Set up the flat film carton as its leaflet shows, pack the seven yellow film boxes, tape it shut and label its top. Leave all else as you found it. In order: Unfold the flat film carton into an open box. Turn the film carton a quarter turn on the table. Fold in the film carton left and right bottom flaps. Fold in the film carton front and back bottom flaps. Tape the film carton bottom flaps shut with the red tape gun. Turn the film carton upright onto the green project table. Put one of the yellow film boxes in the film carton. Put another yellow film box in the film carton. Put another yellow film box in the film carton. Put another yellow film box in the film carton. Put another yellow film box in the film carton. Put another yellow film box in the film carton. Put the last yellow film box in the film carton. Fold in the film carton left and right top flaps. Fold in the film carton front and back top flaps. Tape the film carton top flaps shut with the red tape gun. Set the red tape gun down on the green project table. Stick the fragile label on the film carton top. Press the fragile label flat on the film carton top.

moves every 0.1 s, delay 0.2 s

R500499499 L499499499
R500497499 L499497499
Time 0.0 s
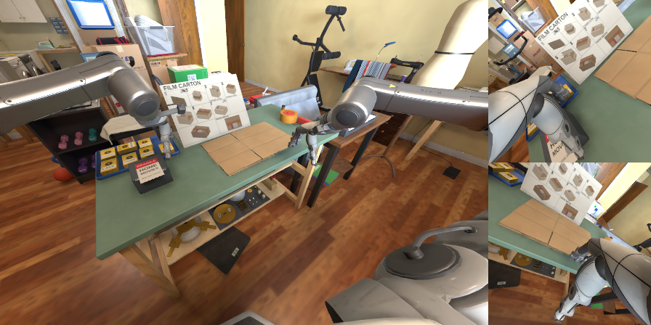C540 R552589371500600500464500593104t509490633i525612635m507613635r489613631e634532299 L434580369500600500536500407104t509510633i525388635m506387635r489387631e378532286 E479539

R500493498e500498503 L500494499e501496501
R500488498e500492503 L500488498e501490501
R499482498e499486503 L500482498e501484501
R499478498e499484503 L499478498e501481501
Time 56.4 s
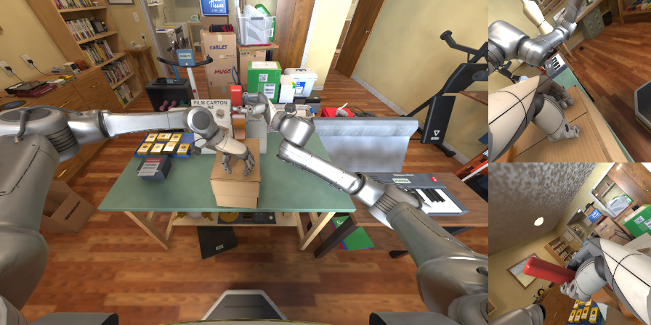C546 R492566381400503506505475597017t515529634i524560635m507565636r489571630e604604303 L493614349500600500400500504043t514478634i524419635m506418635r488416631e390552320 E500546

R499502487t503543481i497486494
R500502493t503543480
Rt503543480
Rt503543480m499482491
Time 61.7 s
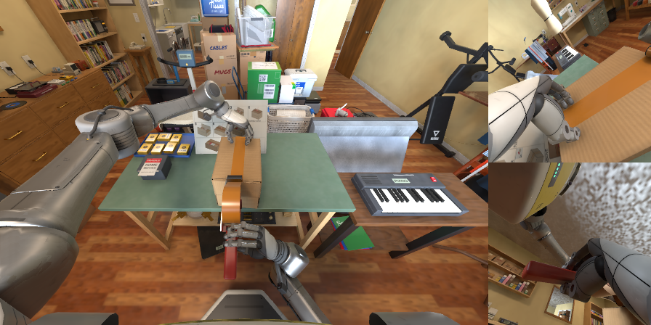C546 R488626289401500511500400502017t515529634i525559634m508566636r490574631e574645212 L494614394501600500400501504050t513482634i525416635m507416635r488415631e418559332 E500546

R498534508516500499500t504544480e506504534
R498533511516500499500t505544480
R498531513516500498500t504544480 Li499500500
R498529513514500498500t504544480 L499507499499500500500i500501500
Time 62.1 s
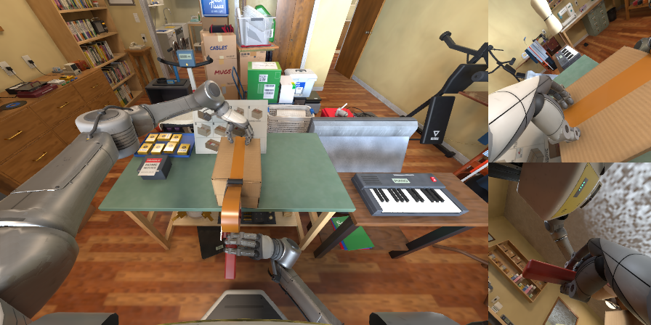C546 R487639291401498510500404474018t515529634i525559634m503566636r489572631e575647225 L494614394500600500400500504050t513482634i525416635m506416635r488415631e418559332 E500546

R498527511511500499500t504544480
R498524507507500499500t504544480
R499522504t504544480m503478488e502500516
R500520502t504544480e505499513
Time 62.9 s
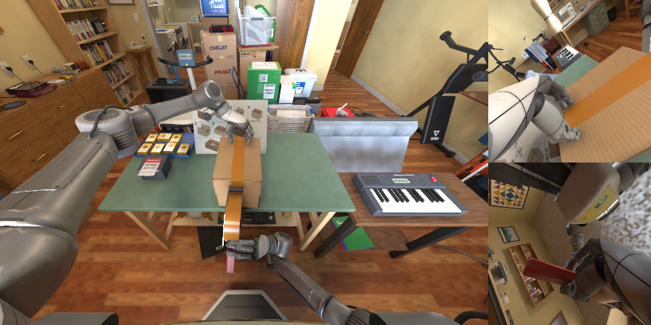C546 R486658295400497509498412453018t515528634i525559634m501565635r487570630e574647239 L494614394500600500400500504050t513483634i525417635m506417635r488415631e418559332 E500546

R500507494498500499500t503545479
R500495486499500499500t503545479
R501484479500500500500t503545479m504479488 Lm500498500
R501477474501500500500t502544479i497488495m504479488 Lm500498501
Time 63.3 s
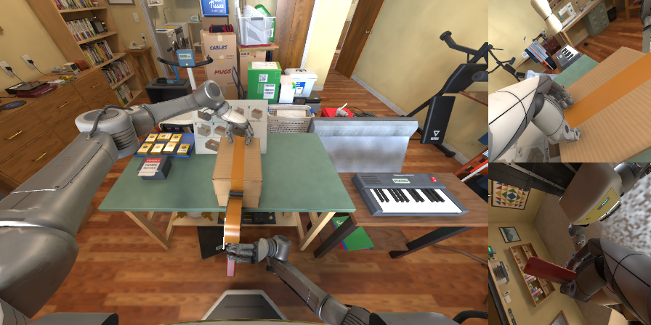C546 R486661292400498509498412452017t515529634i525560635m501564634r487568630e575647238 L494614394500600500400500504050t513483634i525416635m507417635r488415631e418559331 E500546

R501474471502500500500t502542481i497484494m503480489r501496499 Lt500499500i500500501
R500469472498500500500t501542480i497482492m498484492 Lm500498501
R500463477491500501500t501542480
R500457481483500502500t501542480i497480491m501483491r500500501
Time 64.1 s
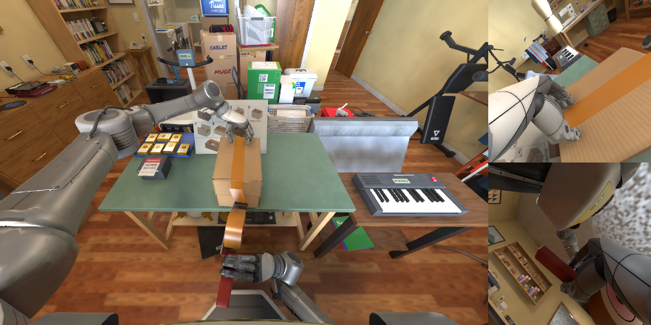C546 R486632275400500510498402482015t515531634i523564636m502561633r488562629e583643210 L494614394501600500400501504050t513483634i525417636m507416635r488415631e418559331 E500546

R507450503474501502500t500542480m502484491r501498500
R518458510478501502500t500543480i499480492m497488494r500497499 Li500500499
R533472513484501502500t500543480m499486493
R547486515490501501500t499543480i499478491m502485492 Lm500499500
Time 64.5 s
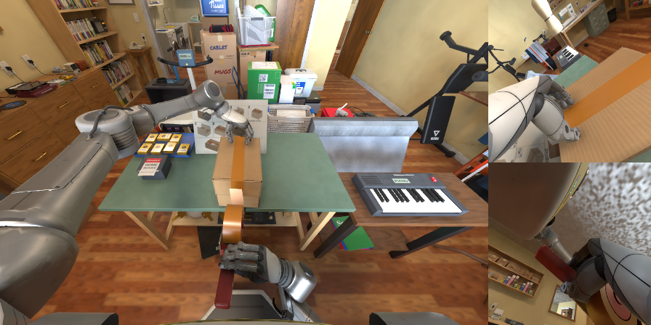C546 R490613276400502509500402519016t515530634i522564636m503560633r489560629e587639200 L494614394501600500400501504050t513482634i525416636m507416635r488415631e418559332 E500546

R556495516494501501500t500542480i498479491m499486493r500498500e532485497
R556500516496500501500t500542480e529486498
R548501514497500501500t499543480m500486492e524488500 L500507498t500498501i500500501
R532501510t499543480m499486493r500497499 Li500499501
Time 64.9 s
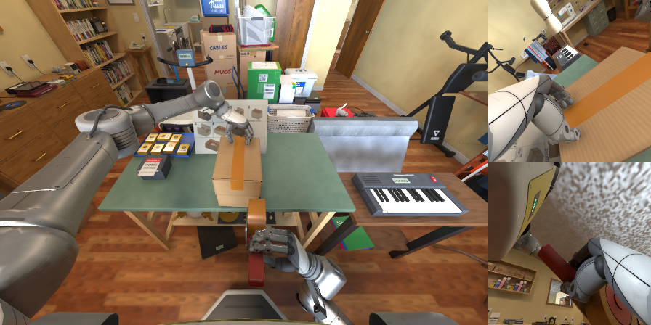C546 R511610282400502509501405532016t515530634i524564636m507561634r489559630e600632198 L493614394500600500400500504050t513483634i525417635m507416635r488415631e418559332 E500546

R515500504t499543480m499487493 Lm500499501
R503500501t499543480 Lt500498500
Rt499543480
Rt499543480
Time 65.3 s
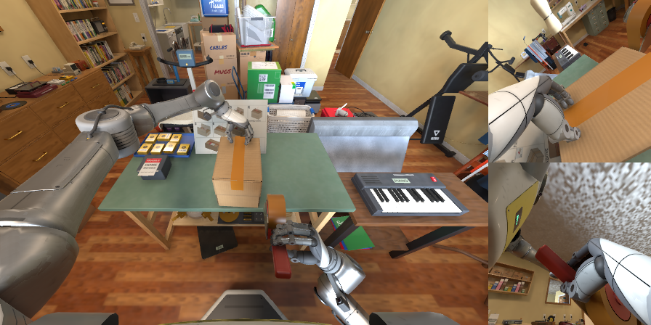C546 R519610284400502509501406534016t515530634i524564636m508561634r489559630e604630198 L493614394500600500400500504050t513482635i525417636m507415635r488415631e418559332 E500546

Rt499543480r500496499
Rt499543480 Lm500501501
R500500501t499543480 Lt500498499i500498500
Rt499543480r500495498
R500500500502500499500t499543481m498487494
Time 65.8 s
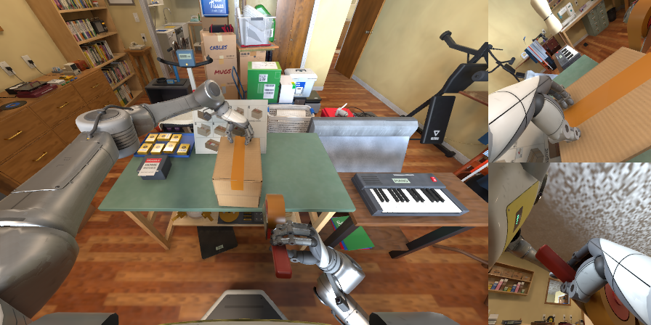C546 R519610285400502509501406534016t515530634i524564636m508561634r489559630e604630198 L494614394500600500400500504050t513483634i525417636m507416635r488415631e418559332 E500546

Rt499543480
Rt499543480
R500498501t499543480 L499506498t500499500i501495500m499498500r500498500
R505495508499500500500t499543480 L499503498t500502500i501492500m499495500r500495500
R512491518496500500500t499543480 L499498498t499503500i501492500m500494500
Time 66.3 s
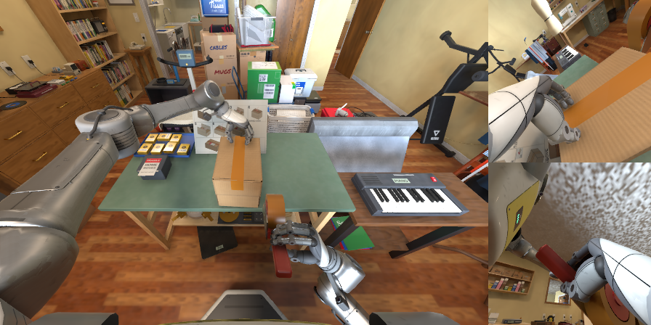C546 R519610285400502509501406533016t515530634i524564636m506561634r488559630e604630198 L494614394501600500400501504051t513483634i525417635m507416635r488415631e417559332 E500546

R521485530491500501500t499543480 L499490498t499504501i500493500m500494501
R528481540488501501500t499543480r500495498 L497481497t499504501i500497500
R532478546486501500500t499543480 L488476495t500502500i499502500m501500500
R533477549485501500500t499543480 L478478492i500504500m500502499
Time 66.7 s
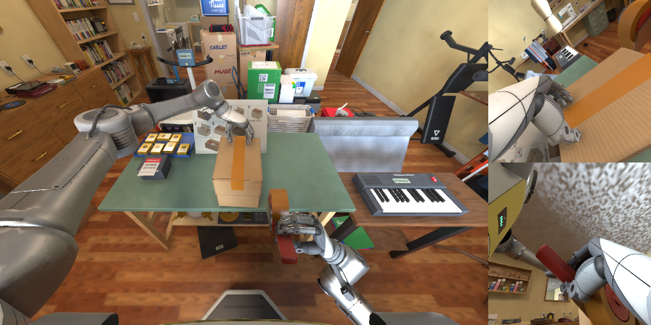C546 R526606294400502509502410543016t515530634i524564636m506561634r488559630e611629205 L493612393500600499400500504061t513486634i525408635m506410636r488411631e416557331 E500546

R530480551485500500500t499543480 L466481489
R526485554485500499500t498542481r501494497 L458484487m500501500
R521491558484500498500t498542481m499488494e524484549 L454485487
R518496562484499497500t498543480e522481554 L456486488
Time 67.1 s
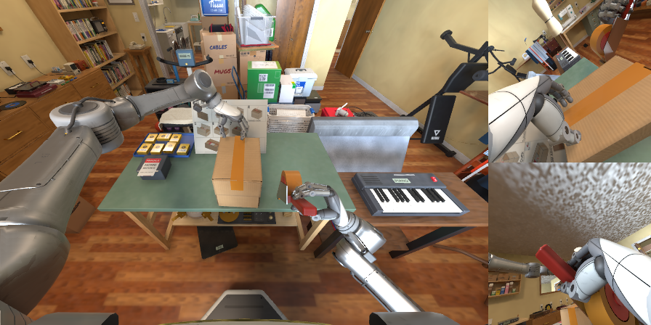C546 R539599314400504507501421562016t515530634i524564636m506561634r488559630e623623221 L483604390500600500400500504060t512487634i525411635m506411635r488410631e404552327 E500546

R516500563484499496500t498543481e520477558 L466488490
R515501564484499495500t498542481e519472560 L476491492
R515501564484499495500t498542481e516468560 L488496495
R516501564484498495500t498542481e512465560
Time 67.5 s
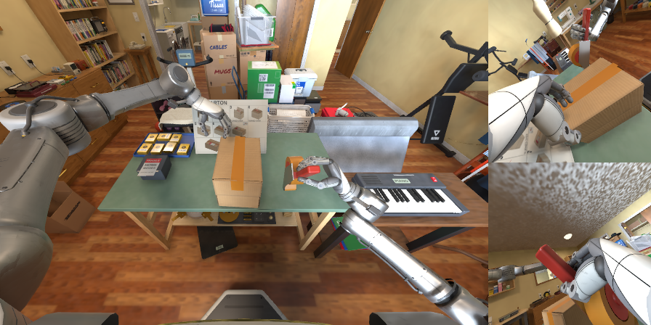C546 R546598340400509503496439579016t515530634i524564636m506561634r489559630e632613244 L468599386500600500400500504060t512487634i525411635m507411635r488410631e393550321 E500546

R516501564483498495500t498542481
R516501563483499495500t498542480
R515500563484499495500t498542480
R515501563484499495500t498542480
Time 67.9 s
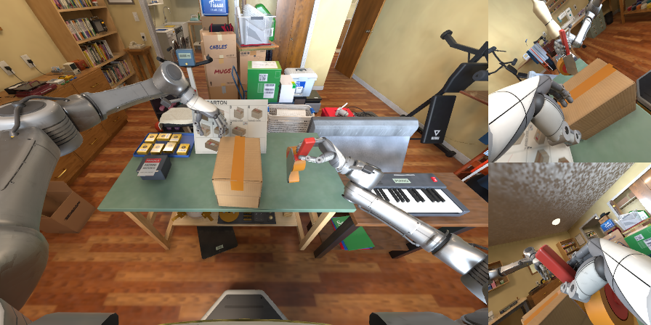C546 R553600366401514495490460591016t515530634i524563636m506561634r489559630e636598268 L466598385500600500400500504060t512487634i525411635m507411635r488410631e392549321 E500546

R514501562484499495500t498542480
R514500559484499495500t498542481i497480492
R511499547487499495500t498542481
R508498533492500496500t497542480
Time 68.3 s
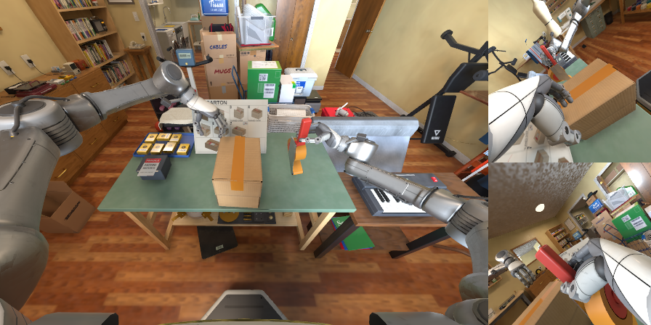C546 R559601391402517488485483597016t515530634i524563636m506561634r489560630e629584291 L466598385500600499400500504060t512487634i525411635m507411635r488410631e392549321 E500546

R504498516496500497500t497542481i499479491r500492496
Rt497542481 L499498497
Rt497542481
Rt497542481i497481492
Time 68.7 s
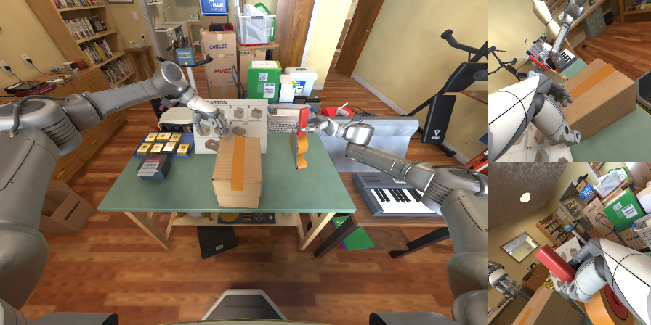C546 R562601403403519484483494598016t515530634i525563636m506562634r489560630e623579300 L466598385500600499400500504060t512487634i525411635m507411635r488410631e391549320 E500546

R499498499t497542480m500488494
Rt497542480
R498497498t497542481m500488495
Rt497542481m500489495 L498499498
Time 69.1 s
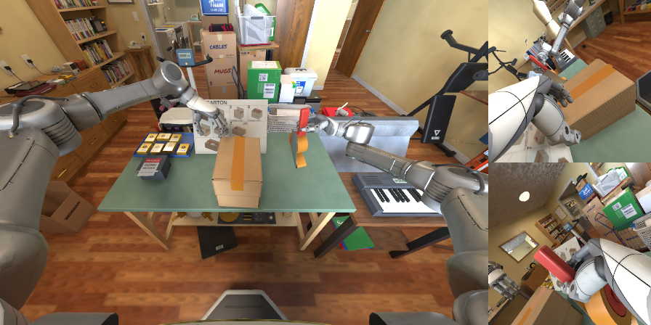C546 R562601403403519485483494598016t515530634i526563636m506562634r489560630e623579300 L466598385500600499400500504060t512487634i525411635m507411635r488410631e391549320 E500546

Rt497542481
R499497498499500500500t497542481
Rt497542481
Rt497542481
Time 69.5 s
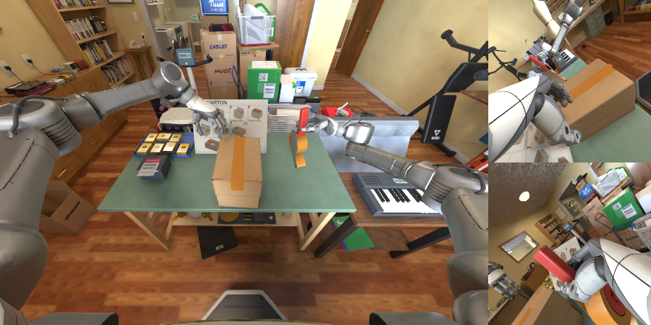C546 R562601403403519485484494598016t515530634i526563636m507562635r489560630e624579300 L465598385500600499400500504060t512487634i525411635m507411635r488410631e391549320 E500546

R498499498501499498500t497542481m499489495 L496502497500500498500t500497500i500503500m500503500r500503500
R496502498502497495500t497542481r499491495 L490507493500500495500t501493500i500507500m500507500r500507500
R493506498504493491500t497542481 L479516489500500491500t502490500i500510500m500510500r500510500
R489511497506489486500t497542481 L467525484499500485500t502489500i500511500m500511500r500511500
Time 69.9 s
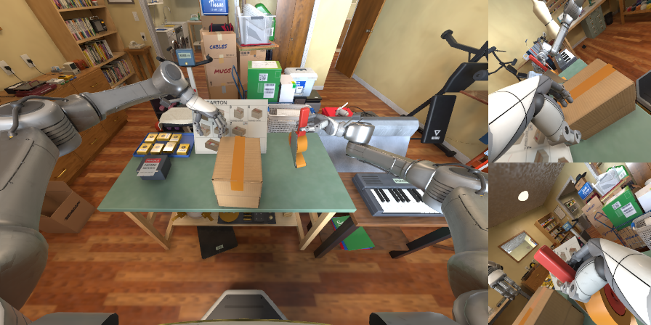C546 R561601403403520484482495598016t515530634i526563636m507562635r489560630e623578301 L465599384502600499400502505057t513486634i525413635m507413635r488412631e389551319 E500546

R487513496507486483500t497542481 L459533480499500481500t502490500i500511500m500511500r500511500
R488514494508485482500t497542481 L457537478499500479500t501491500i500511500m500511500r500511500
R491513490509484483500t497542481 L464537480499500479500t501491500i499511500m500511500r500511500
R496513486510483483500t497542481r501491495 L477536484499500480500t501491501i499505500m500505500r500505500
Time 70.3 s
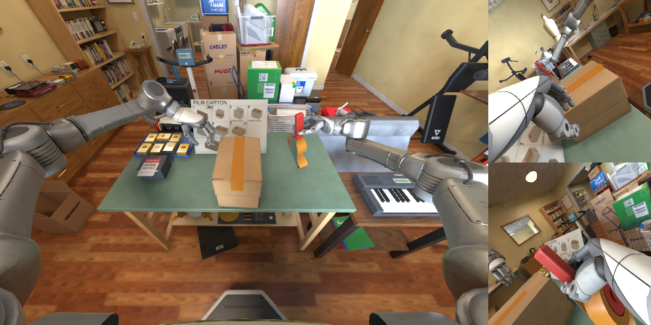C546 R558608401413540471466493594016t515530634i526563636m507562635r488560630e617575308 L453609378523597499403523504031t515473634i525427635m507427636r488426631e375566306 E500546

R498513484510482484500t497541481 L494534489499500483500t500498500r500505500
R499513484510482484500t497541481 L509533493499500485500t501492497i499507498m500504498
R500514483511482485500t497541481 L518532496499500487500t500499500i500501500m500502500r500501500
R503516482512483485500t497541481 L521531497499500487500t500496499i500502499m500501499r501500500
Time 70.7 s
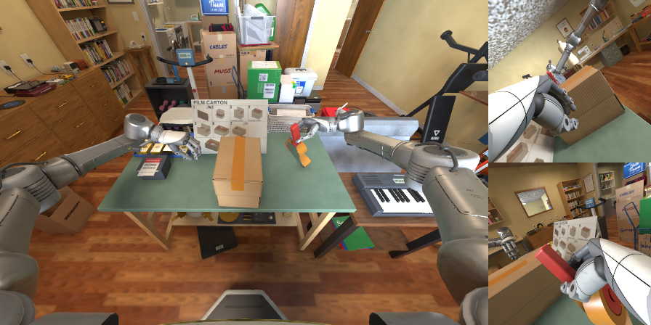C546 R557615396433562459442491581016t515530634i526563636m507562635r489561630e613571313 L446624373548588497412548504016t516466634i524434635m507434636r488435631e374583299 E500546

R508517482513483487500t497541481 L519526498500500489500t501487496i500505498m500503499
R515520482514482488500t497541481 L515520498500500492500t503474490i498514495m500507497
R520522481515482489500t497541481 L510512498500500495500t502479492i499511496
R521524481515482489500t497541481 Lt498512504i501495502m500497502
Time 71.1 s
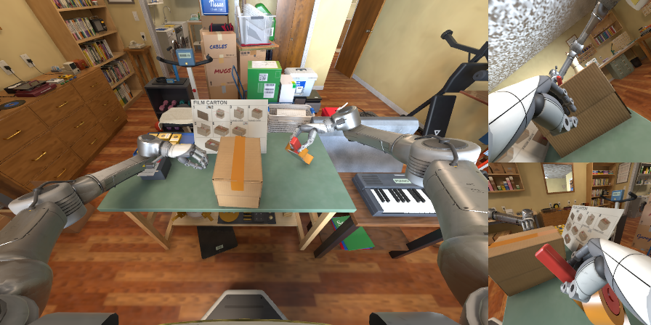C546 R560624389457580458423492563016t515531634i526563636m507562635r489561630e613568313 L455635372562578496422562503000t518455631i524440633m507438634r489435631e382596299 E500546

R522524482515483490500t497541481 Lt497513504i501495502
R523524483515483491500t497541481
R525524486515484493500t497541481 Li500498501
R527524491514485494500t497541481
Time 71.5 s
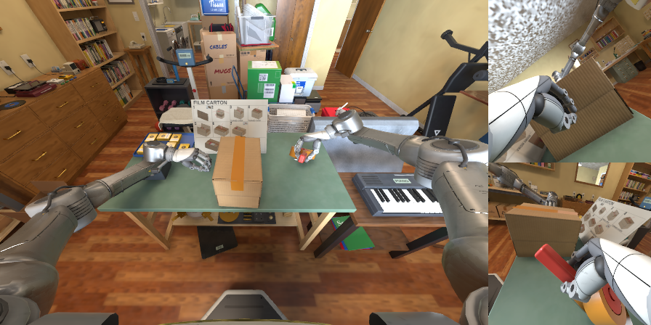C546 R570635383480593468409494540016t515531634i526563636m507562635r489561630e618567310 L456638372565576496424565503008t517461633i525437635m507437635r489435631e383597299 E500546

R529524494514486496500t497541481 L500499499
R529524495514486496500t497541481
R528522497513487497500t497541481
R526519499511489498500t497541481
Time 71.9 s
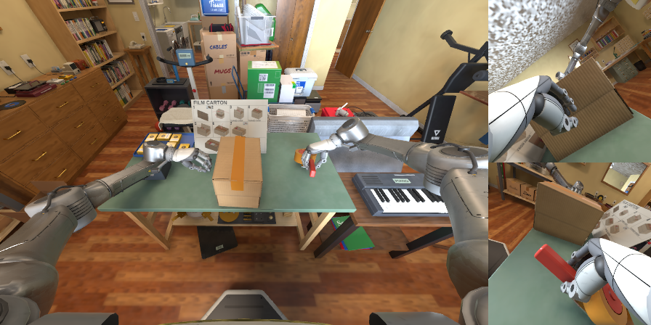C546 R582646380492599485402495519016t515531634i526563636m507562635r489561630e621571306 L456638373564576496424565503011t516463634i525436636m507436635r489435631e383597299 E500546

R524518500510490499500t497541481
R523517502510491499500t497541481
R520514502509492499500t497541481
R515509502506494499500t497541482
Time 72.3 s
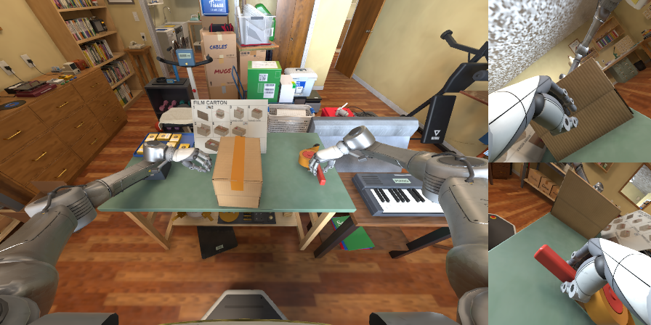C546 R593655381496600499400497502016t515531634i526563636m507562635r489561630e620576305 L456638373564576496424565503011t516463634i525436636m507436635r489435631e383597299 E500546

R508506500504496500500t497524492i498490496m499494497r500495497
R503502499t500502500i500499500m500499500r500499500
Rt500499500i500501500m500501500r500501500
hold
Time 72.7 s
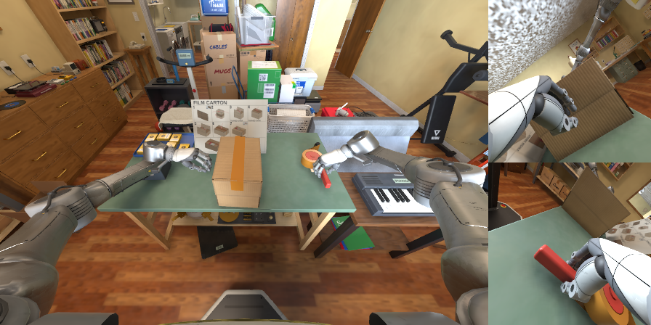C546 R598660382496600507400497494017t515530634i526563636m507563635r489561629e619580305 L456638373564576496424565503011t516463634i525436636m507436635r489435631e383597299 E500546

Ri500501500m500501500r500501500
Rt500500499i500501500m500501500r500502500
Rt500497499i500504499m500504499r500505500
Rt499495500i499509500m500510500r500509501
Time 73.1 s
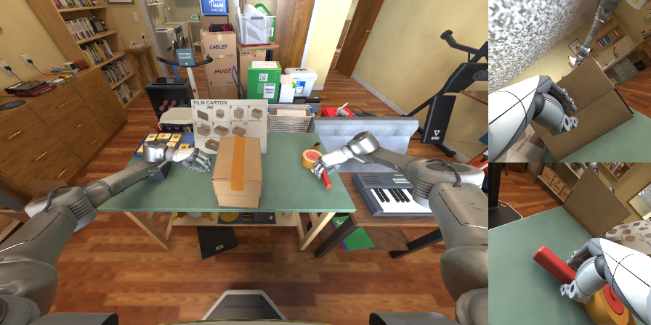C546 R598660382497600507400497494021t515528634i526565636m507564636r489563630e619579305 L456638373564576496424565503011t516463634i525436636m507436635r489435631e383597299 E500546

Rt499493500i499512500m499512500r500512501
Rt499493500i499512500m499512500r500513501
Rm499508500r500510501
Rt500499501
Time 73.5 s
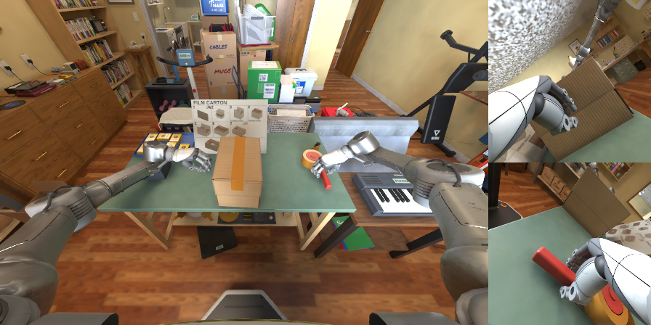C546 R598659382497600507400497494037t514522634i525576636m507575635r489574631e619579305 L456638373564576496424565503011t516463634i525436636m507436635r489435631e383597299 E500546

Rt500501501
hold
hold
hold
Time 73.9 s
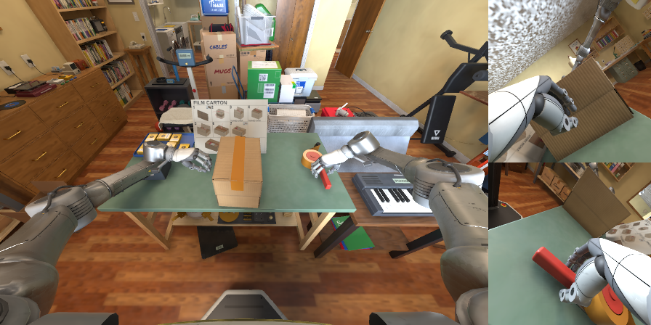C546 R598660382497600507400497494045t513520634i525581635m506581635r489581631e619579305 L456638373564576496424565503011t516463634i525436636m507436635r489435631e383597299 E500546

hold
R500499498
hold
R500499498 L500498499
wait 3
R500493498
R500487498
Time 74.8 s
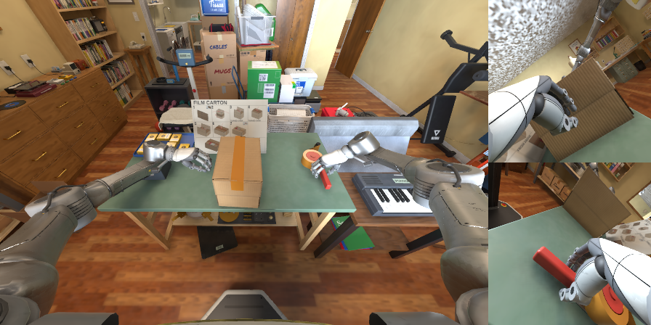C546 R599660382497600507400497494045t514520634i525581635m506581635r489582631e619579305 L456637373564576496424565503011t516463634i525436636m507436635r489435631e383597299 E500546

R500477498 L500499498
R497470498t500503500i500498500m500498500r500498500
R491466497500500501500t501506500i500495500m500495500r500495500
R483467495499501503500t501509500i500492500m500492500r500491500
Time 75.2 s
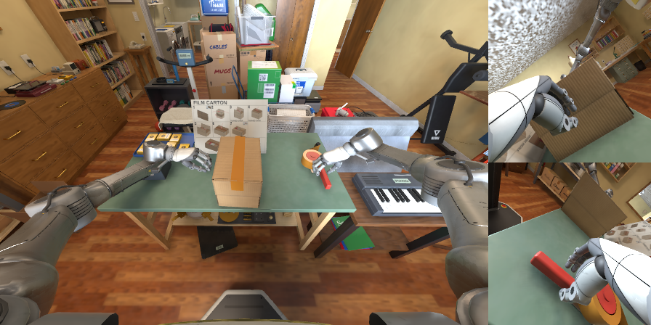C546 R599652382497600507400497494044t514521634i525581635m506581635r489581631e623574304 L456637372564576496424565503011t516463634i525436636m507436635r489435631e383597299 E500546

R471470492498502506500t502510500i500490500m500490500r500490500
R461473490498502509500t502511500i500489500m500489500r500489500
R455476488498502510500t500503499i500498499m500499499r500495500
R452476487498502511500t501517495i499490497m500495498r500495500
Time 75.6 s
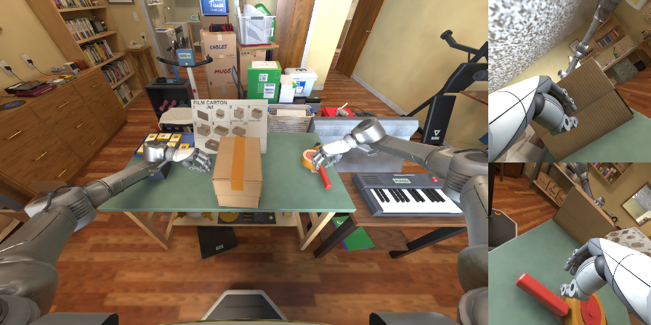C546 R588640380490599506401491496021t515532634i525569636m506569635r489570631e628567301 L456637373564576496424565503011t516463634i525436636m507436635r489435631e383597299 E500546

R451476487498502511500t500501500i500497500m500497500r500498500
R451477487498502511500t500500501i500499501m500497501r500497500
R451478487498502512500m500501501r500499500
R451478487498502512500t501515495i499492497m500496498
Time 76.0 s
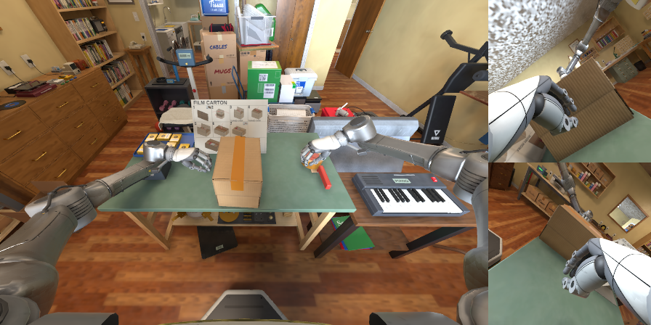C546 R567630375477597504403477499011t517538633i525564635m506565635r489565631e630566298 L456637373564576496424565503011t516463634i525436636m507436635r489435631e383597299 E500546

R452480488498502512500t500499500i500499500m500499500
R455484489499502512500t500503499i500498500m500499500
R461497492499502515500t500509497i500495499m500497499
R468509495500501517500t499497501i500501500m500501500
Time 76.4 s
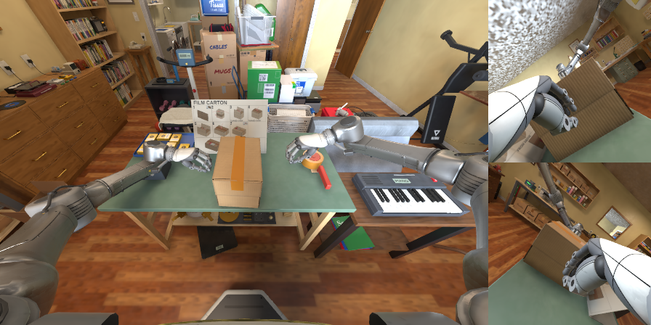C546 R547622370462592502408462503006t517541633i524562635m506564635r489564631e630569298 L457637373564576496424565503011t516463634i525436636m507436635r489435631e383597299 E500546

R475521498500501520500t499503499i500498499m500498499
R479528499501500521500t498491503i501504501m500501501
R481531499501500520500
R482529499501500518500m500501501
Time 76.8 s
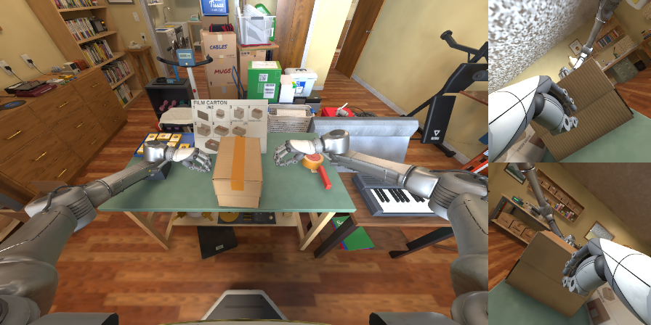C546 R535628369439579502421439504002t518543632i525561634m506563634r489564631e624586297 L456637373564576496424565503011t516463634i525436636m507436635r489435631e383597299 E500546

R486523499501501514500i500501501
R490515499501501510500
R495506499
hold
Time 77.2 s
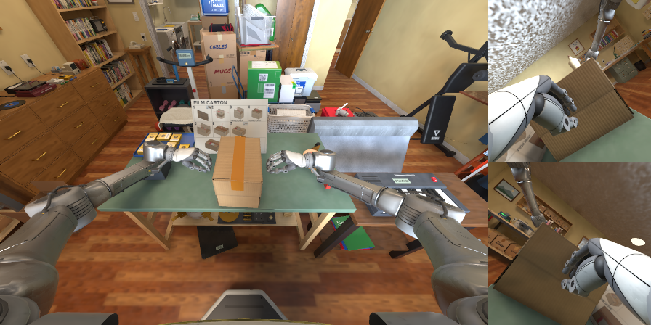C546 R529637370424565503435424503010t516538634i525564636m506564635r489564631e615602295 L457637373564576496424565503011t516463634i525436636m507436635r489435631e383597299 E500546

R500499499500500500500
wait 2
R497500499500499501500 L505499499501499498500
R493500500 L510500498500499497500
R489500502500499502500 L515500498500499496500
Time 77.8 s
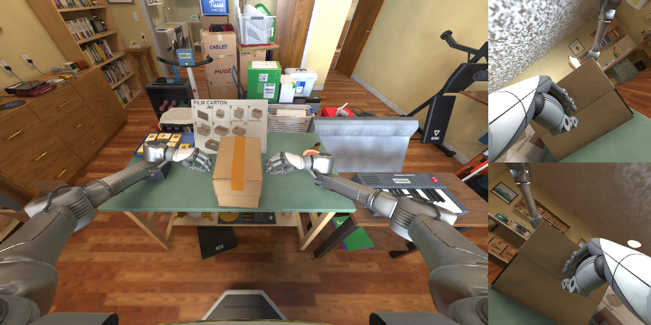C546 R528638370423564503436423503010t516538634i525564636m506564635r489564631e614603295 L457637373565576496424565503011t516463634i525436636m507436635r489435631e384598299 E500546

R487498503501499502500 L518499498500499495500
R488495501 L517496498501499494500
R490488500502499501500 L512490498502500494500
R494478499507499501500 L507479498506501492500
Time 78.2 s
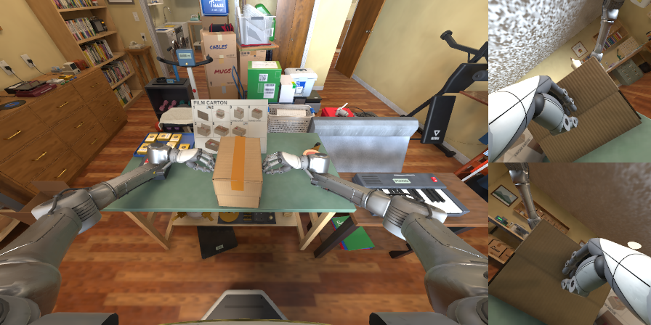C546 R523638371421561502439421501010t516538634i525564636m506564635r489564631e610604297 L463637372569572497428569502011t516463634i525436636m507436635r489435631e386601298 E500546

R496469498512498502500m500504502 L504470498512502490500m500495502
R497466498519497503500m501507503 L503468497519504489500m500492503
R497468498525496505500i500503500m501508503 L502470497525504490500m500491503
R497474498528496505500m501508503 L503476498528504491500m500490503
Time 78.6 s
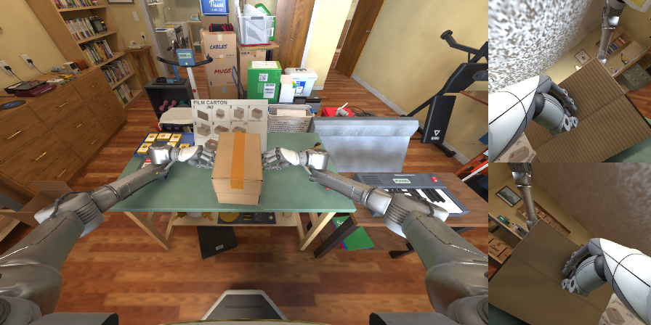C546 R522629371420559508440420491006t516538634i525562635m506559633r489564631e613602297 L465628373577563504437577512007t516463634i524438635m506442633r489435631e386602297 E500546

R497480498530496504500i500503501m500509504 L503481498529504492500m500490503
R497487499530497503500i500503501m500509504 L503488498530504494500i501497500m501490503
R497493499531498502500m500510503 L503493498531503496500m501491504
R497497498531498502500m500509503 L503497498531502498500i501496501m501491504
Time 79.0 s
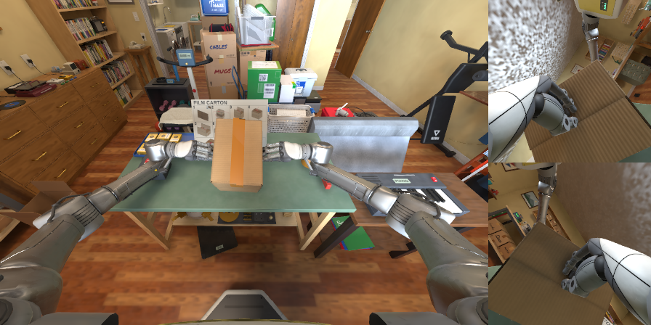C546 R522619372416548526446427457008t516538634i524562635m506561634r489564631e613603296 L465619373585548522448573545008t516463634i524438635m506439634r489435631e386605296 E500546

R497498499531498502500i501503501m500509503 L504498498531501498500
R497498500531498501500 L504498499531501498500
R496498500531498501500i501504502m500509503 L503498500531502498500m500491503
R496498500531498501500 L503499500531502498500
